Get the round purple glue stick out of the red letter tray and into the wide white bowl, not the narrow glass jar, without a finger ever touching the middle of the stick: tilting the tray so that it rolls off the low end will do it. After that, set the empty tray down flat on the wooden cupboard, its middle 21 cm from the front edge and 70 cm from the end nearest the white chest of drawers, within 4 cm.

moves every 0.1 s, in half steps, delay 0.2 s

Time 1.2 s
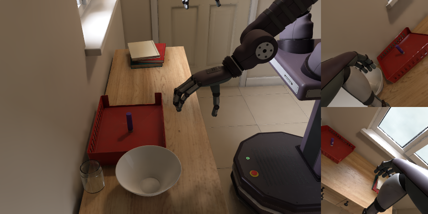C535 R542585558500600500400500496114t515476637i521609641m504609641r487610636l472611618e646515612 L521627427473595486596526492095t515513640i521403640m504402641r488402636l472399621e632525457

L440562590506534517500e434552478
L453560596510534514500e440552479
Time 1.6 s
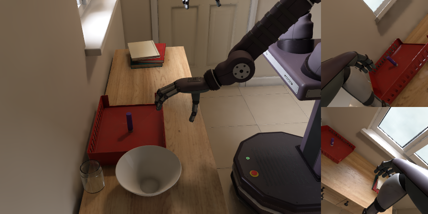C535 R542585558500600500400500496114t515476637i521609641m504609641r487610636l472611618e646515612 L507638442460592495589537475096t515513640i521402641m504402641r488402636l472399621e619534453

L489536563509522505500
L496518538506512503500
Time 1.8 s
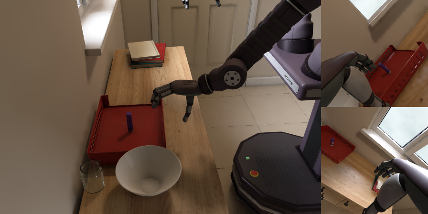C535 R542585558500600500400500496114t515476637i521609641m504609641r487610636l472611618e646515612 L504642448458591500586540469096t515513640i521402641m504402641r488402636l472399621e614538451

L499506518
L503500507502502500500
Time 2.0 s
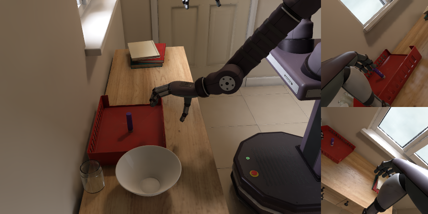C535 R542585558500600500400500496114t515476637i521609641m504609641r487610636l472611618e646515612 L502647456456590507582543463096t515513640i521402641m504402641r488402636l472399621e611542449

hold
hold
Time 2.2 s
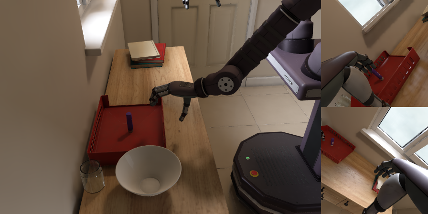C535 R542585558500600500400500496114t515476637i521609641m504609641r487610636l472611618e646515612 L502648457456589508582544462096t515513640i521402641m504402641r488402636l472399621e611543449

Lt501499500
Lt500483500
